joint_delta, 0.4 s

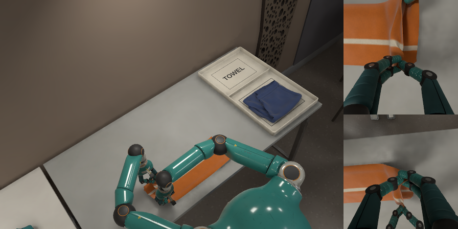R joints 122 7 -74 75 86 -90 3, 413 200 867, 10 0 -99, -1 100 0, 0, tips 0 -1 141, 12 2 143, -12 7 146. L joints 104 62 -70 84 -78 95 137, 543 203 864, -19 -7 -98, -2 100 -7, 0, tips 0 4 142, 12 -7 145, -12 -4 144. Torso joints 384. Base. Camera -245 495 2367, 55 -32 -77, -57 -82 -7

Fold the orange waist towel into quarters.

R505534515540512482509500t500504499i500498500m500492497 L527475500486507526523500t500495497i500506498m500503499 B500500500
